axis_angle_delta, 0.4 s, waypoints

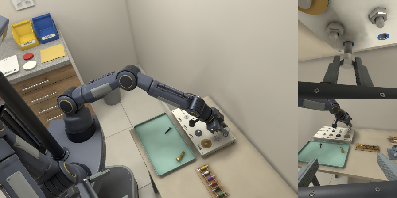R 296 -270 263, 80 49 -34, 54 -84 6, 110. L 780 11 75, 64 -12 -76, 18 98 0, 27. Base. Camera 471 -577 1023, -3 66 -75, 99 -8 -11

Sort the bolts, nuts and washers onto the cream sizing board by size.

right position: 0.0 0.1 0.0; rotation: -0.47 -0.88 0.01 0.1
left position: 0.0 0.1 -0.6; gripper: 0.0
base: 0.0 0.0 0.0
